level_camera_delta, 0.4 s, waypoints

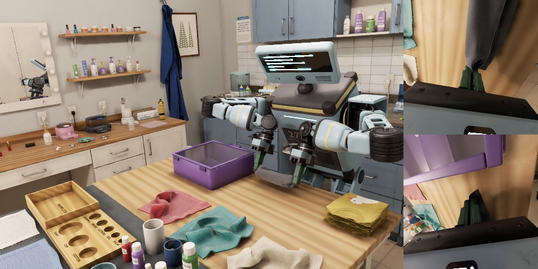R 213 551 1341, -34 90 -28, 70 44 56, 3. L 343 553 1174, -34 90 -27, 71 43 56, 4. Base. Camera 619, -2 27 96, 100 7 0

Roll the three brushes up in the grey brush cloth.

R500500499493500509497 L499500499499500500501 B500500500
